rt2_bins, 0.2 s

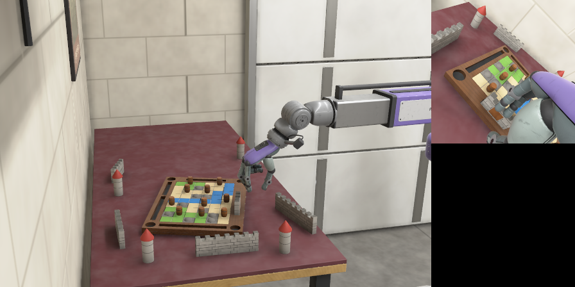R 794 70 99, -1 -2 -100, 100 -10 -1, 29, tips 15 25 122, 24 69 123, 6 70 123, -9 31 78, -18 33 70. Base. Camera 1203 1351 672, -21 -93 -32, -97 22 -1

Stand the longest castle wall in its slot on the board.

0 97 140 129 128 128 150 175 128 128 128 128 128 128 128 128 128 128 128 128 128 128 128 128 128 128
